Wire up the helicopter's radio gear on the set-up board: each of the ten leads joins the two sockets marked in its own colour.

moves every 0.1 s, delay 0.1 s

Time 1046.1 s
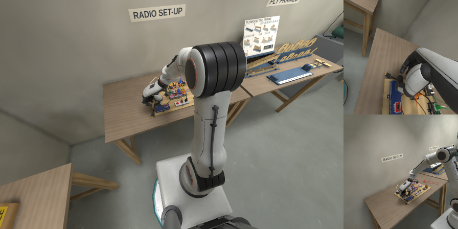C554 R465661386502600495400502508000t525551655i526582656m509562605r486557594l470555584e521537312

R500513499
hold
hold
hold
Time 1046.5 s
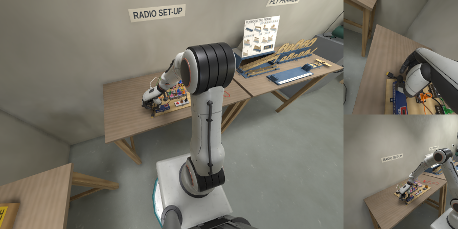C554 R464666386500600496400501509000t525551655i526582656m509562605r486557594l470555584e520538314

hold
hold
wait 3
R500504492499502500500
R499509486498504500500
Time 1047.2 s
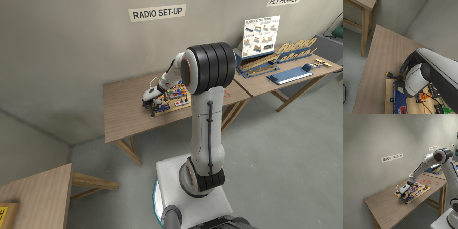C554 R464667385500600496400501510000t525551655i526582656m509562605r486557594l470555584e520538313

R498512486498504501500
R498513490499504501500
R500514493
R500513496499501500500
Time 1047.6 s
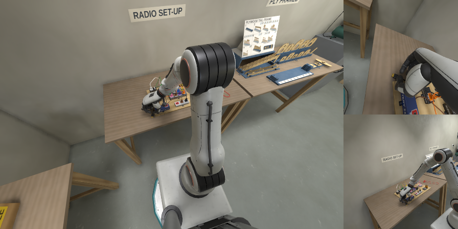C554 R463673381499600494401500515000t525551655i526582656m509562605r486557594l470555584e520538314

R500511498
R501508499
hold
Rt499499501
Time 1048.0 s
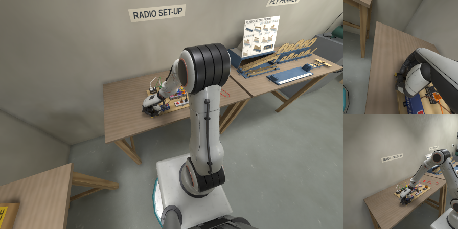C554 R463676381499600493401500516000t525552654i526582656m509562605r486557594l470555584e519539316

R501502499i499501501
Rt499498501
R500502499
R498502498500501500500t499498502
R495502498500503500500i499502502
R493502497500504500500i500501501
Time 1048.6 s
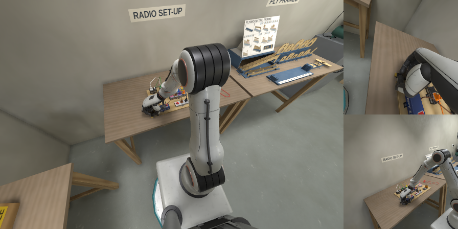C554 R462676380499600493402500518000t524551654i525583657m509562605r486557594l470555584e518539315

R493502497500503500500t500498502
R493502497500503500500i500499499
R493502497500504500500t501498502
R493502497500504500500
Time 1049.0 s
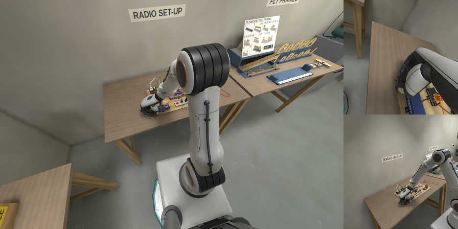C554 R459676380499600493403501522001t523550654i526583657m509562605r486557594l470555584e518539314

R493502497500503500500t501499503
R492502497500503501500
R493502497500503501500t501499502
R496503497500502500500t502499502
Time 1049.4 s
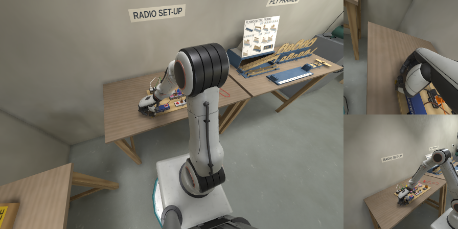C554 R455676379499600493404501528000t524551655i526582657m509562605r486557594l470555584e516538313

R499502498
hold
Rt500498501
hold
Rt499498501
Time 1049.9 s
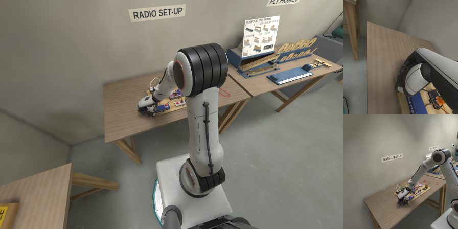C554 R455676379499600493404501529000t526551655i526582657m509562605r486557594l470555584e516538313

hold
R501499499t498493500i500504500m499500500
R501495499t498491500i500505500
R503491501t499492500
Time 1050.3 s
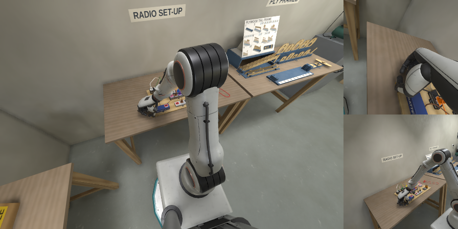C554 R455676379499600493404501529005t525547655i526584656m509562605r486557594l470555584e516538313

R507490504500498501500t500498499
R511491505500497501500t501502499
R513492506500496500500i499500500m501500500
R513491506500496500500t500502500
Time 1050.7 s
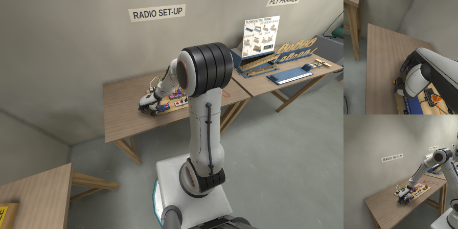C554 R459672381498600493403500525009t525545654i525587657m508562605r486557594l470555584e518537312

R513491506500496500500
R511493505500497500500
hold
R502499500
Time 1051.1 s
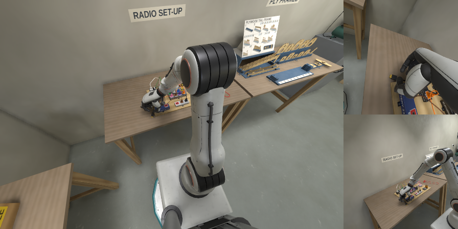C554 R463669383498600493402500521008t524545655i525587657m509562605r486557594l470555584e520537312

hold
hold
R501501498501504499500
R501503496502508499500
R501505496502508500500
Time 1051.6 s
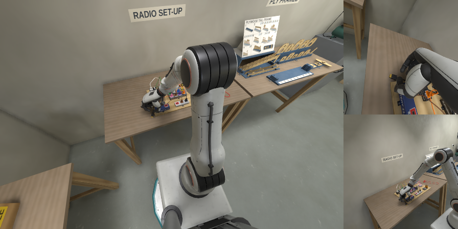C554 R463670383499600494403500523008t524545655i525587657m509562605r486557594l470555584e520537311

R501507497502507500500
R501508498502505499500
R500508498
R500507498
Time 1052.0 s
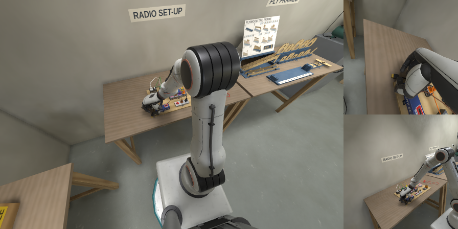C554 R463673382499600496406500533008t524545655i525587657m509562605r486557594l470555584e520536310

R501506499
R500505499
R499505499
R498504499
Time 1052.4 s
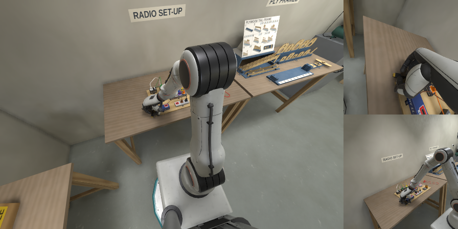C554 R463676382500600497406501533008t524545654i525587657m509562605r486557594l470555584e519537311

R497505499
R496506498
R495506498
R493507498t501501503
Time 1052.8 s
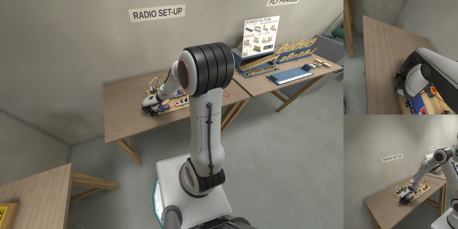C554 R461677382500600497406501533009t523545653i525587657m509562605r486557594l470555584e518537312

R492507498t502502503
R492506499
R492505499
R491504499
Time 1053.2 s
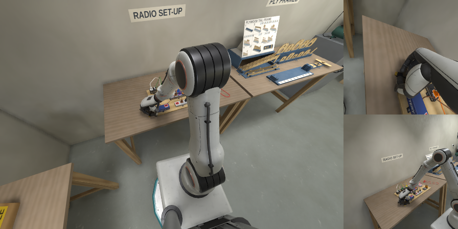C554 R458678382501600497406502534007t525547655i525587657m509562605r486557594l470555584e517538313

R492503499500500502500t500499501
R496502499
Ri500501500
R500502499t500501500
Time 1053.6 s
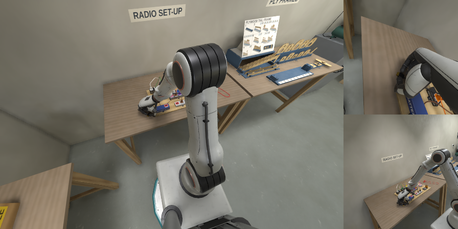C554 R455678382500600496406501534008t524545656i525587656m509562605r486557594l470555584e516538313

hold
hold
R501500501t501501499
R502498502
R503499503t500501499
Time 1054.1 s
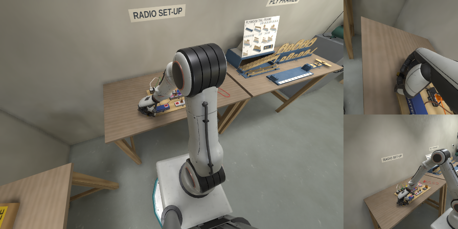C554 R455678382500600496406501534008t525546655i525588656m509562605r486557594l470555584e516538313

R503500503
R502502502
R502504500t498500500
hold
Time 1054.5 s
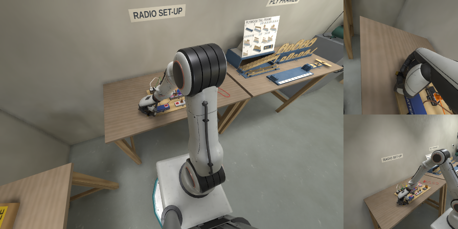C554 R456678383499600496406501534007t526546654i525588656m509562605r486557594l470555584e516539314

R501504500
R501504500t497499501
Rt497499501
Ri500500501
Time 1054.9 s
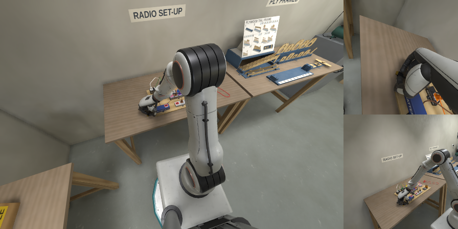C554 R456678383500600496406501534007t526547654i525587656m509562605r486557594l470555584e516539314

R502501501t496499500
R503499503
R503501503i499501501
R501504501500500501500t499499501
hold
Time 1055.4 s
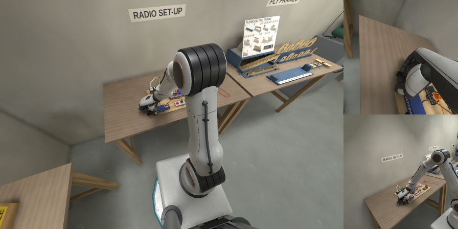C554 R456678384500600496406501534007t523546654i525587657m509562605r486557594l470555584e516539314

Rt499498501
hold
hold
R500501498
R500499498t500499501
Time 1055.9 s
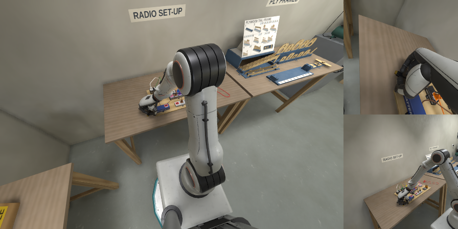C554 R456678384500600496406501534008t523545654i525587657m509562605r486557594l470555584e516539314

R500501498
R500504499
Rt501500500
hold
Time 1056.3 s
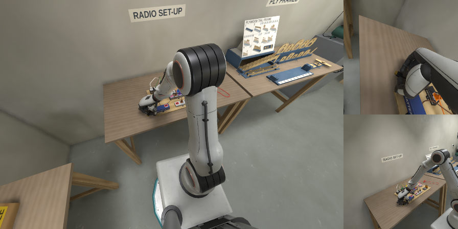C554 R456678384500600496406501534009t523545655i525587657m509562605r486557594l470555584e516539314

Rt502500500
hold
Rt501503500i500498500
Rt501505500i501495500
hold
Rt500505500i500496501
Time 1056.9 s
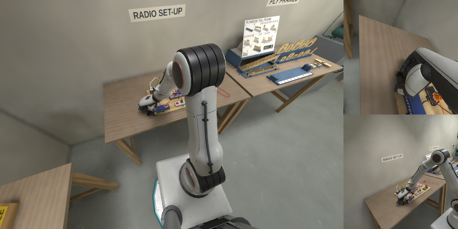C554 R456678384500600496406501534005t524547655i526584656m509562605r486557594l470555584e516539314

Rt500501499i499500500
Rt500504498i500497499m500500498r500501498l500500498
Rt501507496i501495497m500499495r500500496l500500496
Rt501508497i501493497r500500496l501500496
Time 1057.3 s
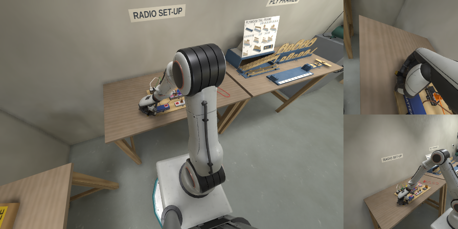C554 R456678384500600496406501534004t524547655i526583656m509562605r486557593l470555584e516539314

Rt501508497i501493497m500500495r500500496l501501496
R500499499m500500495r500500496l501501496
R500496499t501508497r500500496
R500491499m500500496r500501496l500501497
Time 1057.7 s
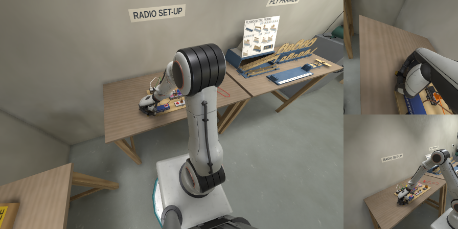C554 R456678384500600496406501534002t524548654i526582656m509562597r486557587l470556578e516539314

R501486499t501506498i501495498m500500496r499501496l500501497
R501483500t501503499i501497499m500500496r499501496l500501497
R501483500m500501497r499501497l500501498
R500488500i500497499m500502498r500502498l500501499
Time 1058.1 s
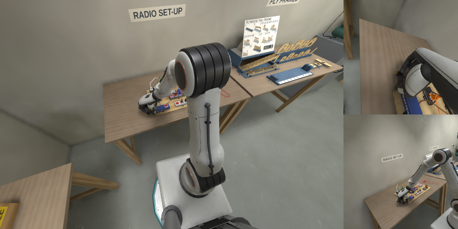C554 R456672384499600497406500534002t524548654i526582656m509562592r486558582l470558574e518536310

Rr500502499
hold
R501500499
R502498499
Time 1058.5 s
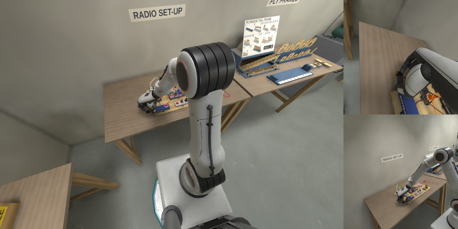C554 R456670384499600496406500534003t524548654i526582656m509563591r486560581l469559573e518536309

R507491499500497500500
R512484499499494500500
R514480500497489500500t500504499i501496498
R515481499496484500500t500505499r499501499
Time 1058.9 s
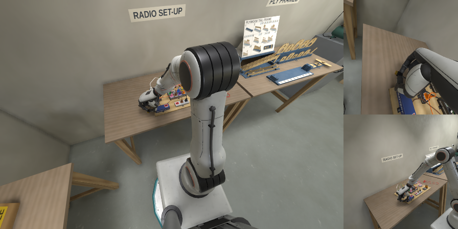C554 R460665383499600495403501524003t524548654i526582656m509563591r486560581l469559573e520535308

R518487500496482500500t500506498i501495497m500500499l500501499
R521492501495480500500i501494497r500501499
R523497502494479500500t501507497i501493497r500501499
R524502503494478499500t501508497
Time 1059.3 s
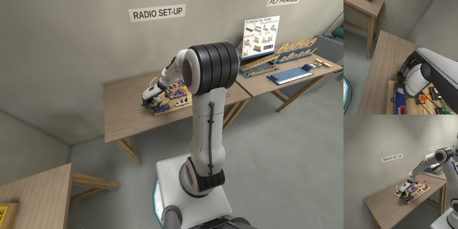C554 R468661384501599489400501495003t524549655i526582656m509563590r486560580l469560573e521538315

R525507503495479499500i501493496
R526509503495481500500i501492496m500501499
R524509503496486500500
R520507502498493499500
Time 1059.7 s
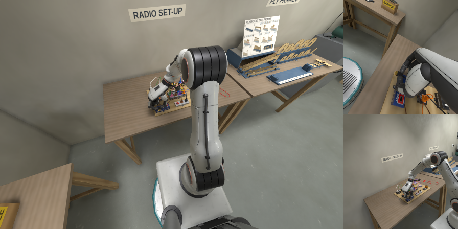C554 R479664385505599484405500468003t524549654i526582656m509564589r486561580l469560573e522545326

R512504500499497499500
Rt501507498i501493497r500501499
Rt501506498i501494497
Rt501503499i501496498
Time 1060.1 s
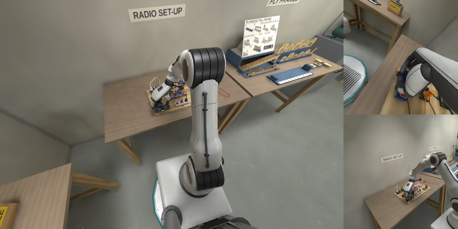C554 R482665385506598484406500465003t524549655i526582656m509564589r486561580l469560572e522546327

R500500500m500499501r500500501
R499504500m500499502r500499501l501499501
R498509499i500497499m500499503r500499502l501499502
R499510499r500499502l501499502
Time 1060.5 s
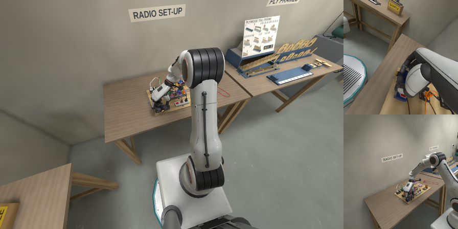C554 R481667385506598484406500465003t524548655i526582656m509563590r486561580l469559573e522546328

R500508499m500500502l501499502
R501505499m500500502r500499501
R501504499t500503499r500500501
R500504500
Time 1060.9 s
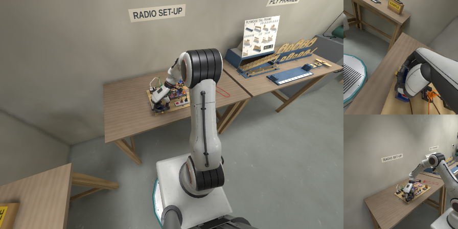C554 R481670385506598484406500465003t525548655i526582657m509563593r486559583l470558575e522548330

R500504500t500504499i501496498
R500503500i501495498m500500499r499500499l500501499
R501503500t500505498m500500497r499501497l500501498
Rt500506498i501494497
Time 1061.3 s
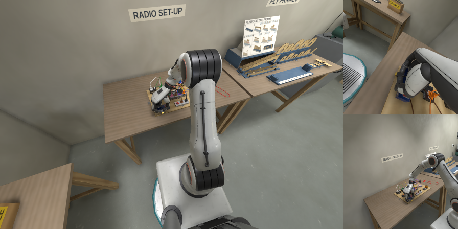C554 R481671385506598484406500465003t525548655i526582656m510563592r485560582l469559574e521548330

R500502500m500501497r500501498l500501498
R500502500r500501498
hold
hold
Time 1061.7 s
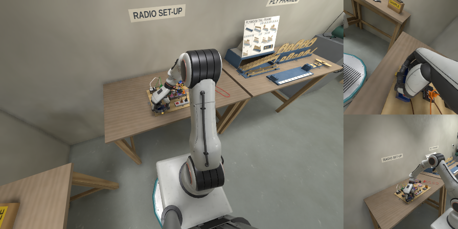C554 R481672385507599484406501466003t525548655i526582656m509564589r486561580l469560572e521548330

Rt500512496i502489495m500499502r500499501l501499501
R501501500t501520491i503482490r500499502l501499502
R501499499t502523489i504479488m500500501r500500501l501499501
R501495498i505478487m500501499r500501499
R501489497l500501499
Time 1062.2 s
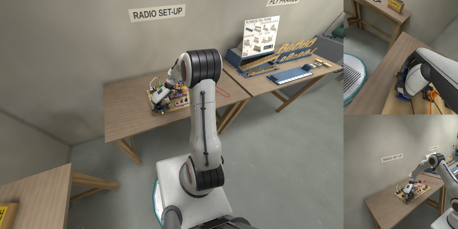C554 R481671385506599484406501466001t525550654i526582656m509563591r486560581l469559574e522548329

R502482495t502521490i504480488m500500498r500501498
R502476496501500501500t502516493i504483491m500500498r499501498l500501498
R502473499503500501500t501512495i502487493m500501497r499501497l500501498
R503473502509501502500t501509496i499489494r500501498
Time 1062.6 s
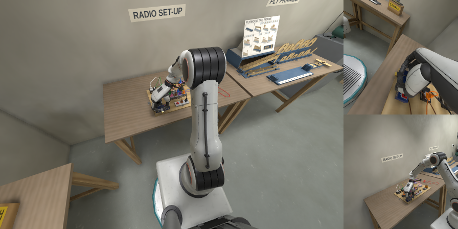C554 R481663384506599485406500465002t524550654i530581656m510564588r485561579l468560572e523543324

R505475503514501504500m499500500l501500500
R507480504519501506500t502510496i502490495m500499501r500500501
R507488506521502507500l501499501
R506493506521502507500t502512495i502489494m500500501
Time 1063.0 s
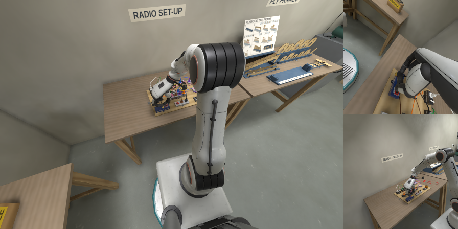C554 R483654387500600505406502467003t524549654i526581656m509564588r486562578l468560571e526536312

R506496506520501506500t503514494i503487493
R506499505519501506500t503516493i503484491
R506501505518501505500t503519492i503482490
R505502505517501505500t502516493i502484491
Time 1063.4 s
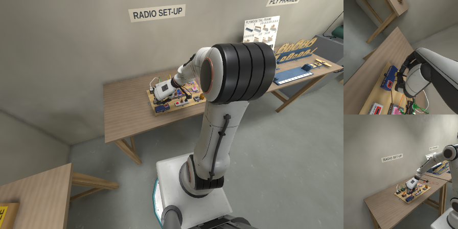C554 R485652392490592538404501471002t524549654i526581656m509564589r486561579l468560572e529531297

R504503505515501505500t503518492i504482490
R504504504514501504500i504483490
R504504504514501504500t503515493i502485491
R504505504514501504500t502513494i496487492
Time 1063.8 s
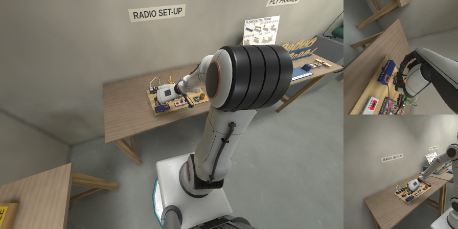C554 R486653396485580558404501473002t524550655i532581656m509564589r486561579l468560572e530530294

R504507504513501504500t503511495i498488493
R503510503512500503500t503513495i502486493
R503511503511500503500t503516493i503485491
R503512502507501502500t502512495i502488493m500500499r500500499
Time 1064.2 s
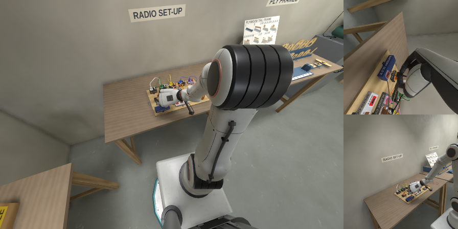C554 R488656399482567572403501474002t525549654i526581656m509564589r486561579l468560572e531531298

R502512502503500501500t502510496i502490494
R500507500m501500500
R500502500501500500500i502490495m500500501
Rr499500500
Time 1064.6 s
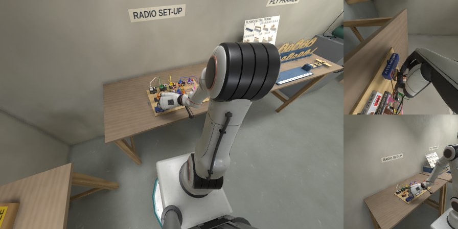C554 R488660400481563575403501475002t525549654i526581656m510564588r486561579l468560572e531532302

hold
R501500499500500501500
R502504500502500505500
R503507501503499509500
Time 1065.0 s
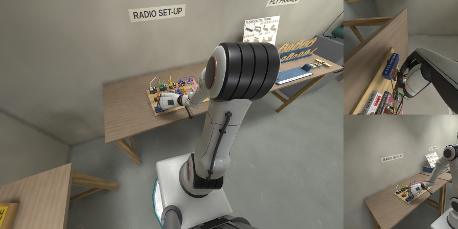C554 R488661400480562576403499475002t525549654i526581656m509564589r485561579l468560572e532533304

R503507501503499507500t501511496i502488494
R501504500502500503500
R500503499t501510496i502490494
R500504499t502510496
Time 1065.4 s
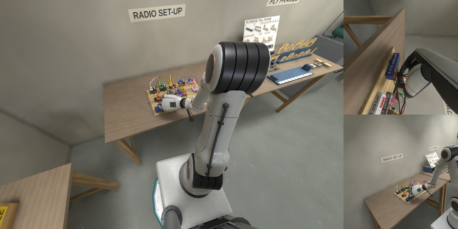C554 R489663400475558578404492474002t524549655i526581656m509564589r485561579l468560572e533535310

hold
Rt503512496i502487494
Rt503514494i503485492
Rt504517493i504483491
